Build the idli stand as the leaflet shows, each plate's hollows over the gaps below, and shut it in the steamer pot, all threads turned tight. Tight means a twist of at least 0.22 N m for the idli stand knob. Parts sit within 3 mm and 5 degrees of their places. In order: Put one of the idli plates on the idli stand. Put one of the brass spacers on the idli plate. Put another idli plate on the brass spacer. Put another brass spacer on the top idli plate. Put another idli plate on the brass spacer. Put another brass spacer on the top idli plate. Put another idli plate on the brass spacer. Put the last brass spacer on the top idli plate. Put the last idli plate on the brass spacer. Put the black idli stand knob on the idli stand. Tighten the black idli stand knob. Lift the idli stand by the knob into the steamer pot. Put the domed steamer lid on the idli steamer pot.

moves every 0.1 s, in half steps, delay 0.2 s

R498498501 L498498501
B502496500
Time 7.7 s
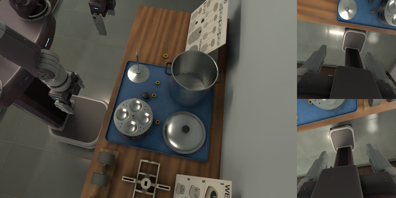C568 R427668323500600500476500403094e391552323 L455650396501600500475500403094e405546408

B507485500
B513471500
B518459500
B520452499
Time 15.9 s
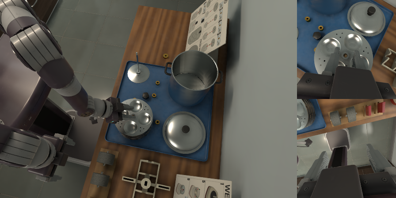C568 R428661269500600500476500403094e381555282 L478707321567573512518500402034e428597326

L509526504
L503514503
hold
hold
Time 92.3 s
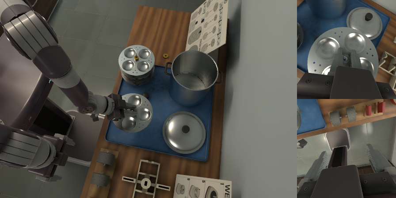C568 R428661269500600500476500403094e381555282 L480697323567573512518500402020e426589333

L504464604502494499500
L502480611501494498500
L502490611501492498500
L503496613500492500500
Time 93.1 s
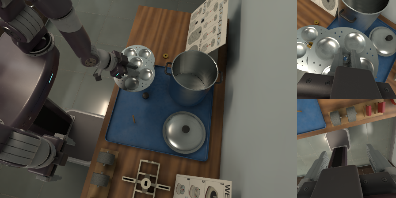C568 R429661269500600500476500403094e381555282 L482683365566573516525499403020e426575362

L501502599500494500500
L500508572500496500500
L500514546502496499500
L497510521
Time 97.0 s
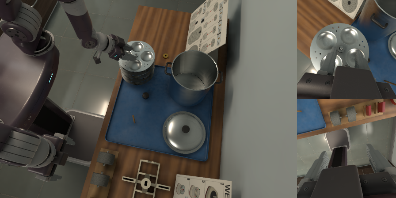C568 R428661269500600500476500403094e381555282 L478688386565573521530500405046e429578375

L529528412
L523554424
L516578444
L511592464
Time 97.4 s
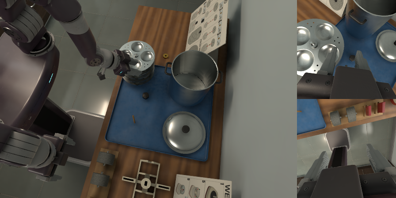C568 R429661269500600500476500403094e381555283 L484690366565573521531501405046e431580360

L505598478
L501594487
L498574494
L499550496
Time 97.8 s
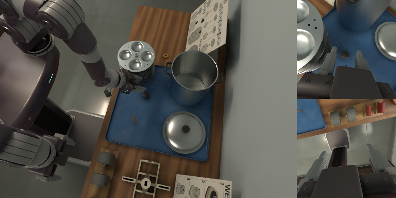C568 R429661269500600500476500403094e381555282 L487709357565573522531501405046e440599349

L498526499
hold
hold
hold
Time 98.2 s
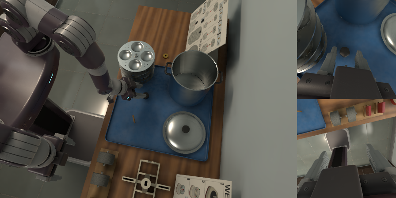C568 R429661269500600500476500403094e381555283 L488721355565573521531500405046e443611346

L505510503
L512524505
L517538508
L519548510
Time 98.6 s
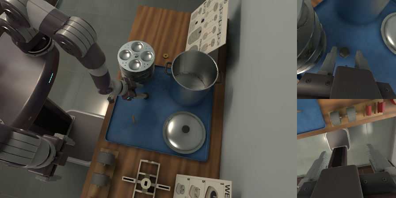C568 R428661269500600500476500403094e381555282 L488723356565573521530500405046e444612347

L517544508
L514538507
L509532504
L507524502
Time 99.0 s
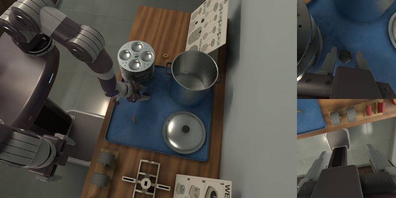C568 R429661269500600500476500403094e381555282 L493733357565573521531500405046e447621348

L503512503
hold
hold
hold
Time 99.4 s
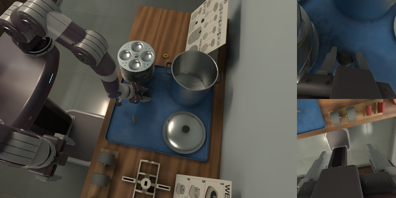C568 R429661269500600500476500403094e381555283 L494738358565573521530500405046e449627349

L500498500500500500460
L500498500500500500460
L498498501500500500460
L498498501499500498490
L498498501499500498490
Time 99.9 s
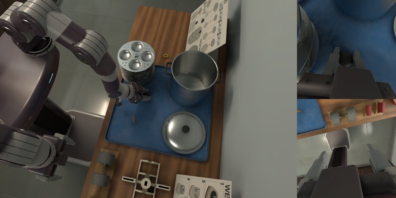C568 R429661269500600500476500403094e381555283 L495738358565573521530500405034e449627349

L498500501500500500490
hold
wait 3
L498482501
L498460501500502500500
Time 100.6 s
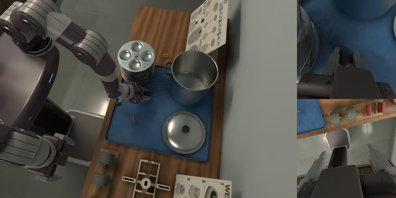C568 R428661269500600500476500403094e381555282 L494738358565573521530500405034e449627349

L498434501500504500500
L496414501500504500500
L495404503500504500500
L498402507502506499500
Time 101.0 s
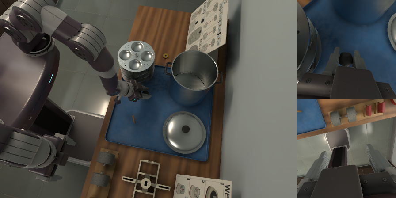C568 R429661269500600500476500403094e381555282 L494730358565573519529500404034e448619350

L497400511502506499500
L494404516500504500500
L492406525500504500500
L489408536500506500500
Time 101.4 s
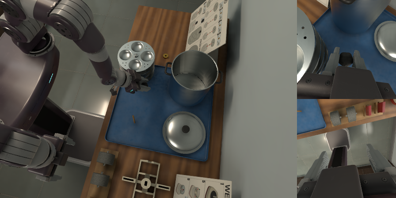C568 R428661269500600500476500403094e381555282 L493708359566573516524500403034e442598354

L485418552500506500500
L480434567502506499500
L478460582502506499500
L474482591500504500500
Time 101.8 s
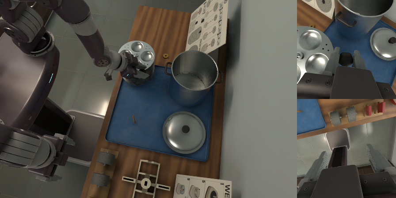C568 R428661269500600500476500403094e381555282 L491687368567573512519499402034e431578368

L475496587500502500500
L478504574500502500500
L483512554
L487516537
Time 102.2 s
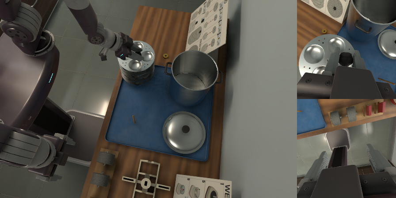C568 R428661269500600500476500403094e381555282 L486684385568573510515500401034e427575379

L494508518502500499500
L497502505
hold
hold
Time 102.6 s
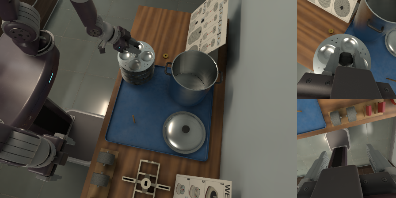C568 R429661269500600500476500403094e381555282 L484686394568573510514500401034e428577385

hold
L498502501
L499508502
L499510502
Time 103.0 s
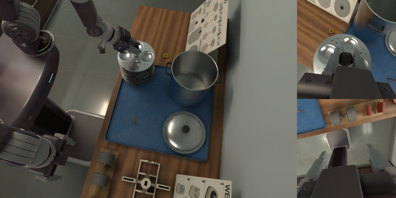C568 R428661269500600500476500403094e381555282 L484687393568573510514500401034e428577385

L498510501
L498508499
L498508499
L498498501
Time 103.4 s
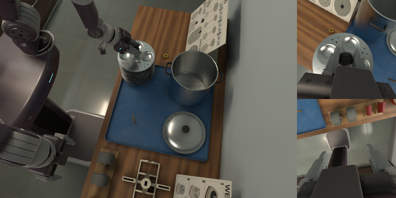C568 R428661269500600500476500403094e381555282 L484689394568573510514500401034e430580386

hold
hold
hold
hold
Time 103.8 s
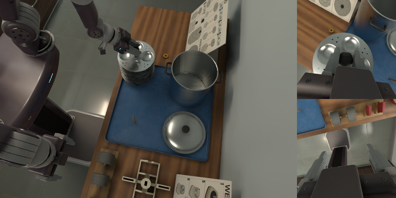C568 R428661269500600500476500403094e381555282 L484689394568573510514500401034e430579386

hold
L498498499
L498500499
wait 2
L498502501
hold
L498500499
L498498501
L497498503
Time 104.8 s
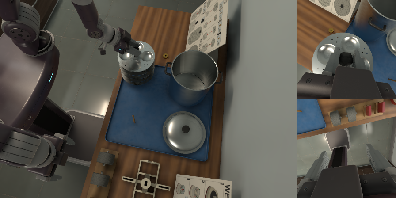C568 R428661269500600500476500403094e381555282 L484689394568573510514500401034e430580386

L497500503
hold
L498502501
hold
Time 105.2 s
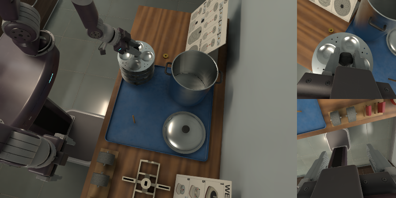C568 R429661269500600500476500403094e381555282 L484689394568573510514500401034e430580386

L498502501
hold
L498500501
L498500501
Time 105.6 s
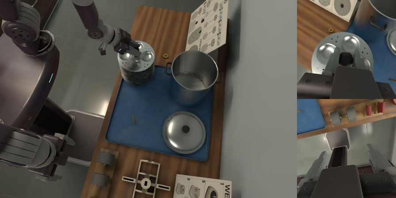C568 R429661269500600500476500403094e381555282 L484690393568573510514500401034e431580386

L498502501
hold
L498502501
hold
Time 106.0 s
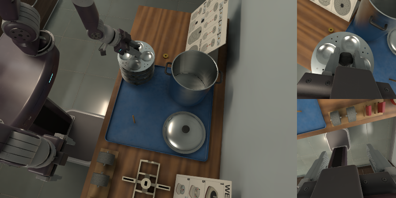C568 R428661269500600500476500403094e381555282 L484691393568573510514500401034e431581386

L498502501
hold
L496502501498500501500
hold
hold
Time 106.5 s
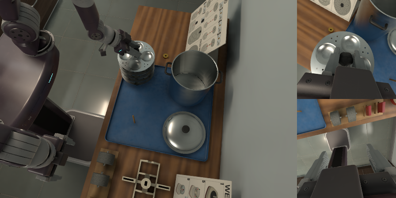C568 R428661269500600500476500403094e381555282 L484691393568573510514500401034e431581386

L498502501500500500500
hold
L498502501501500502500
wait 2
L496500501
hold
L498498501500500500500
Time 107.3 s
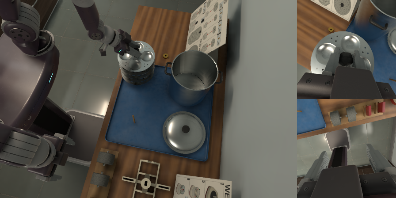C568 R428661269500600500476500403094e381555282 L484691393567573510514500401034e431581386

hold
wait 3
L498498501500500500512
hold
hold
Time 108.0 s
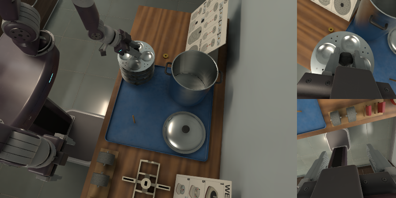C568 R429661269500600500476500403094e381555282 L484691393567573510514500401039e431581386

hold
L498500499499500511500
L496500499496500524500
L496500499495500530500
L496500499494500533500
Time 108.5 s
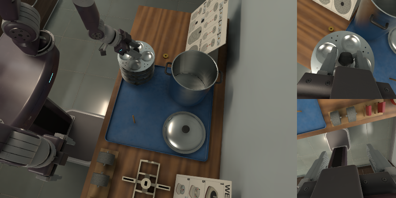C568 R428661269500600500476500403094e381555282 L484691393565575510514500401046e431580386

L494502500495500534500
L492502500495500536500
L494500500495500534500
L494500500495500534500
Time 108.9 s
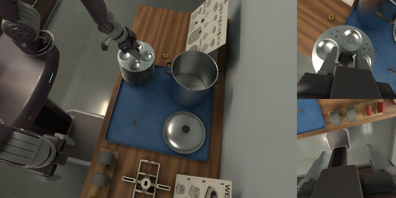C568 R428661269500600500476500403094e381555282 L483692393545589507514500401046e431576386

L494502500495500536500
L494502500495500534500
L492500500495500530500
L492500500496500526500
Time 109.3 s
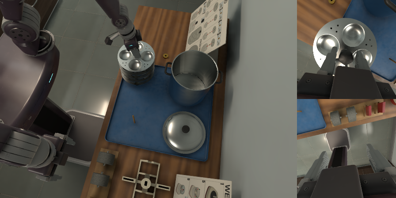C568 R429661269500600500476500403094e381555282 L482692393519598503514500401046e435577386

L494500500498500515500
hold
hold
L495500497500500500500
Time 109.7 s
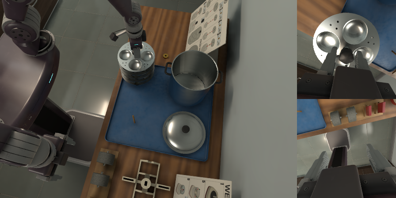C568 R429661269500600500476500403094e381555282 L481693393501600500514500401046e440579387

L493500498500492500496
L496500499500454500500
L498500499500414500500
L498500499500394500500
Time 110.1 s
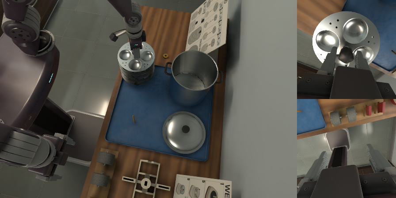C568 R428661269500600500476500403094e381555282 L480693393500600500517500401042e440579387

L498498499500390500500
L498498501500392500500
L498498501500394500500
L498498501500392500500
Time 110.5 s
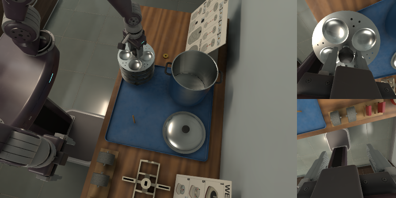C568 R429661269500600500476500403094e381555282 L480693393500600500579500439042e440580387

L498498499500390500500
L498498499502390499500
L498498501502408499460
L498498501500484500460
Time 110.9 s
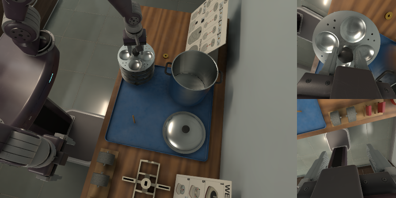C568 R429661269500600500476500403094e381555282 L480693393500600500599500517042e440580387

L498498499500566500460
L498498501500604500500
L498498501498610501500
L498498501498608501500
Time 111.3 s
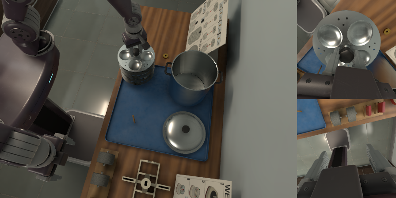C568 R428661269500600500476500403094e381555282 L480693393500600500595500531034e440580387

L498498499500610500500
L498498499500608500500
L498498501498608501500
L498498501498608501500
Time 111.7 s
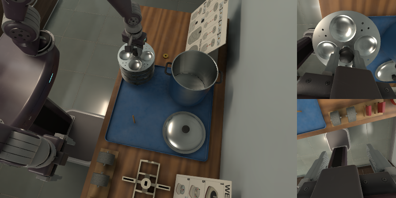C568 R429661269500600500476500403094e381555282 L480693393500600501586500450034e440580387

L498498499500608500500
L498498499500610500500
L498498501498608501500
L498498501498608501500
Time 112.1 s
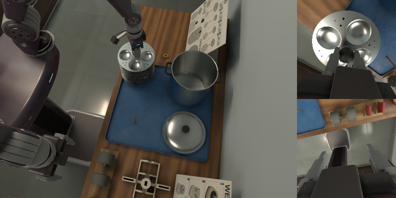C568 R429661269500600500476500403094e381555282 L480693393500600500521500402034e440580387

L498498499500608500500
L498500499500608500500
L498498501498610501500
L498498499498610501500
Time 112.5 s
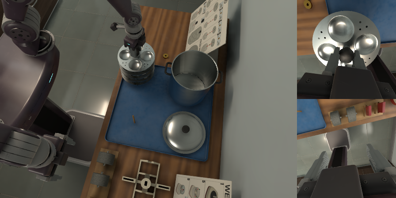C568 R429661269500600500476500403094e381555282 L480693393500600501442501418034e440580387

L498500499498610501500
L498500499498608501500
L498500499498608501500
L498500499500608500500
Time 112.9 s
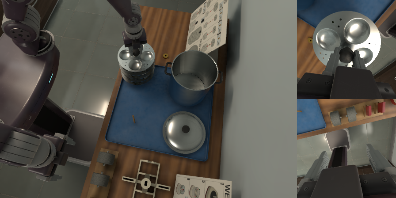C568 R429661269500600500476500403094e381555282 L480693393501600500401501488034e440580387

L498500501500608500500
L498500501500610500500
L498500499500602500500
L498500501500562500500
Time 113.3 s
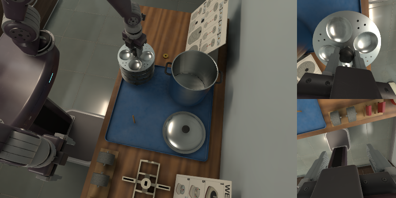C568 R429661269500600500476500403094e381555282 L480694393501600500431500573034e440580387

L498500501500522500500
hold
hold
L498500501500452500510
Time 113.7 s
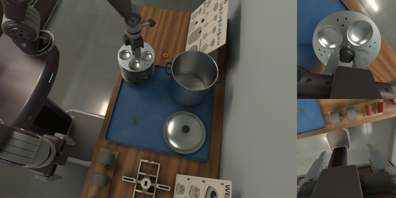C568 R429661269500600500476500403094e381555282 L480694393501600500464500593034e440580387

L498500501501406502508
L498500499501392502500
L498500499500390500500
L498500501500388500500
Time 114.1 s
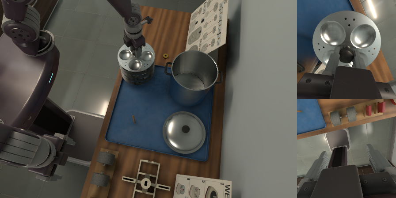C568 R428661269500600500476500403094e381555282 L480694393500600500435500576034e440580387

L498498501501388502500
L498496499501390502500
L498498499502392499500
L498498501502392499500
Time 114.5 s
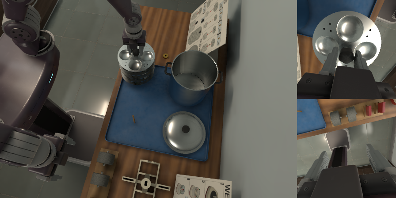C568 R429661269500600500476500403094e381555282 L480694393500600500400500501042e440580387

L498498501500392500500
L498498501500392500500
L498498501500392500500
L498498499500392500500
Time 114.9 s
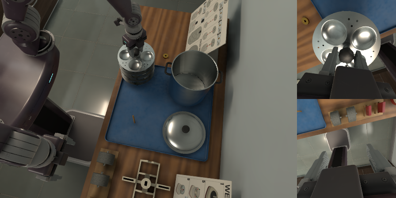C568 R428661269500600500476500403094e381555282 L480694393500600500431500427042e440580387

L498498499500392500500
L498498499500392500500
L498498501500392500500
L498498501500390500500
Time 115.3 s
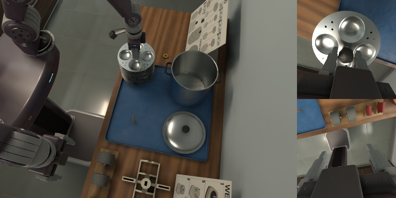C568 R429661269500600500476500403094e381555282 L480694393500600500508500400042e440580387

L498498501500392500500
L498498499500394500500
L498498499500392500500
L498498499500392500500
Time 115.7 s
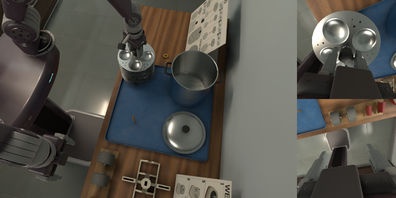C568 R429661269500600500476500403094e381555282 L480694393500600500579500439042e440580387

L498498501502390499500
L498498501502390499500
L498498499500392500500
L498498501500394500500
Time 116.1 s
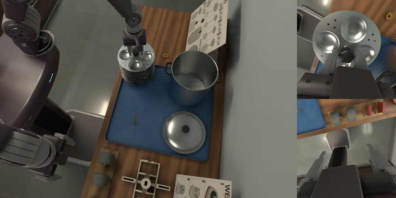C568 R429661269500600500476500403094e381555282 L480694393500600500596500528042e440580387

L498498501502392499500
L498498499502392499500
L498498499500406500460
L498498501500484500460
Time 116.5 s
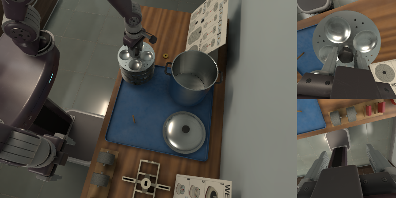C568 R429661269500600500476500403094e381555282 L480694393500600500554500584042e440580387

L498498501500566500460
L498498501499602498490
L498498501499610498490
L498498499500610500490
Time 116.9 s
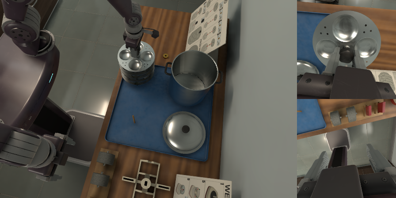C568 R429661269500600500476500403094e381555282 L480694393500600500540500591033e440580387

L498498499500610500500
L498498501498608501500
L498498501498608501500
L498498499498608501500
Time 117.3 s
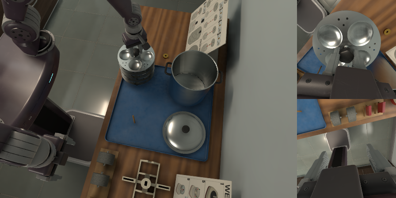C568 R429661269500600500476500403094e381555282 L480694393500600501595500531033e440580387

L498498499498608501500
L498498499498608501500
L498498499498608501500
L498498499498608501500
